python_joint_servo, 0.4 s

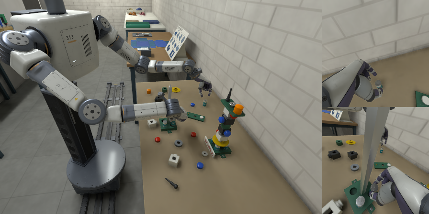R joints 51 1 -54 51 75 -61 -25, 578 105 66, -33 19 -93, 50 87 0, 8, tips 15 31 124, 15 63 125, 7 45 63, -10 42 56, -22 41 51. L joints 33 28 -9 68 20 -58 46, 704 403 93, 24 -29 -93, -77 -63 0, 24, tips 15 -20 124, 15 -74 125, 6 -44 74, -10 -40 66, -22 -39 59. Torso joints 717. Base. Camera 758 -593 669, -28 76 -59, 93 37 3
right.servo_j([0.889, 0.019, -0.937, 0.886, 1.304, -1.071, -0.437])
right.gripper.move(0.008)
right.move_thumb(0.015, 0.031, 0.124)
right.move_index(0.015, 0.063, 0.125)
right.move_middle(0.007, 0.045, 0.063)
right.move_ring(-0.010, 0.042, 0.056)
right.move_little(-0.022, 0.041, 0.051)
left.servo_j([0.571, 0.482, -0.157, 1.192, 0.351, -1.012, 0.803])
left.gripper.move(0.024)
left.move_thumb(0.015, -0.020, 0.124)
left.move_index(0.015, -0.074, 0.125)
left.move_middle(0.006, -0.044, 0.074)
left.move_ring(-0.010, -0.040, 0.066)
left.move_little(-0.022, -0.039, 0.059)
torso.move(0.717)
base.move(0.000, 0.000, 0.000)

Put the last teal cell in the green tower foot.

right.gripper.move(0.000)
right.move_thumb(0.017, 0.051, 0.117)
right.move_index(0.018, 0.044, 0.118)
right.move_middle(0.007, 0.044, 0.063)
right.move_ring(-0.011, 0.042, 0.056)
right.move_little(-0.021, 0.041, 0.051)
left.servo_j([0.595, 0.472, -0.159, 1.100, 0.353, -0.947, 0.779])
left.move_index(0.015, -0.073, 0.125)
left.move_middle(0.007, -0.043, 0.074)
left.move_little(-0.021, -0.039, 0.058)
